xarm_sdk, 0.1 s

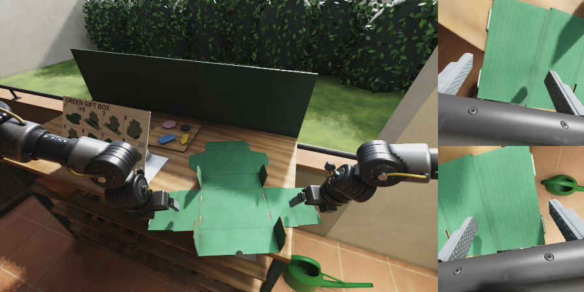R 527 -278 894, 33 15 -93, 9 -99 -13, 100. L 483 216 894, 35 -9 -93, 9 -99 13, 100. Base. Head 3 39. Camera 135 4 1455, 78 4 -63, 5 -100 0
right.set_servo_cartesian([527.5, -277.8, 894.2, -171.9, -19.8, 2.3])
right.set_gripper_position(769)
left.set_servo_cartesian([482.8, 216.2, 894.5, 171.9, -20.0, 7.8])
left.set_gripper_position(773)
base.move(0.0, 0.0, 0.0)
head.move(2.8, 39.0)

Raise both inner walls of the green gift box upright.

right.set_servo_cartesian([527.4, -273.1, 878.0, -170.7, -19.9, 2.0])
left.set_servo_cartesian([483.1, 212.3, 878.3, 170.8, -19.9, 8.2])
base.move(-0.1, 0.0, 0.0)
